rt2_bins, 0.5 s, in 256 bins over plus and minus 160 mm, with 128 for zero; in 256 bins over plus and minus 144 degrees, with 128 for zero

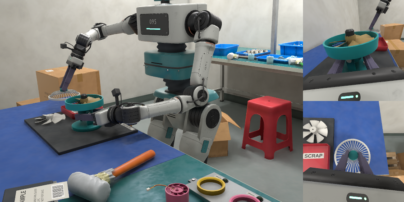R 460 -361 101, 48 -11 -87, -23 -97 0, 36. L 543 17 63, 24 -96 -16, -97 -24 0, 59. Base. Camera 1099 1180 463, -59 -76 -27, -78 62 -5

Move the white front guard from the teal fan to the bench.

0 126 121 89 128 127 124 144 128 128 128 128 128 128 157 128 128 128
